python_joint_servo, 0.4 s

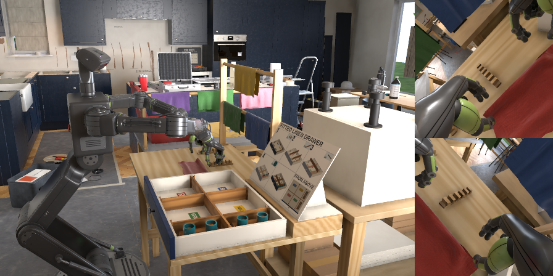R joints 91 31 -105 86 64 -54 56, 591 -119 83, -7 -1 -100, 98 18 -7, 38, tips 15 20 124, 24 73 126, 6 73 125, -10 40 66, -22 39 59. L joints 87 30 -99 87 63 -55 50, 578 87 80, -7 2 -100, -95 30 7, 38, tips 15 -20 125, 24 -74 126, 6 -74 126, -10 -40 66, -22 -39 59. Torso joints 378. Base. Camera -87 -1713 717, 36 89 -28, 93 -37 0
right.servo_j([1.584, 0.548, -1.826, 1.496, 1.122, -0.944, 0.977])
right.gripper.move(0.038)
right.move_thumb(0.015, 0.020, 0.124)
right.move_index(0.024, 0.073, 0.126)
right.move_middle(0.006, 0.073, 0.125)
right.move_ring(-0.010, 0.040, 0.066)
right.move_little(-0.022, 0.039, 0.059)
left.servo_j([1.510, 0.524, -1.725, 1.517, 1.096, -0.966, 0.868])
left.gripper.move(0.038)
left.move_thumb(0.015, -0.020, 0.125)
left.move_index(0.024, -0.074, 0.126)
left.move_middle(0.006, -0.074, 0.126)
left.move_ring(-0.010, -0.040, 0.066)
left.move_little(-0.022, -0.039, 0.059)
torso.move(0.378)
base.move(0.000, 0.000, 0.000)

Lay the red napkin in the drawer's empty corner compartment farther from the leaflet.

right.servo_j([1.564, 0.564, -1.800, 1.467, 1.244, -0.804, 0.623])
right.move_thumb(0.015, 0.021, 0.124)
right.move_index(0.024, 0.073, 0.125)
left.servo_j([1.510, 0.586, -1.731, 1.609, 1.188, -0.846, 0.603])
left.move_thumb(0.015, -0.021, 0.125)
left.move_middle(0.006, -0.073, 0.126)
left.move_little(-0.021, -0.040, 0.059)
torso.move(0.379)
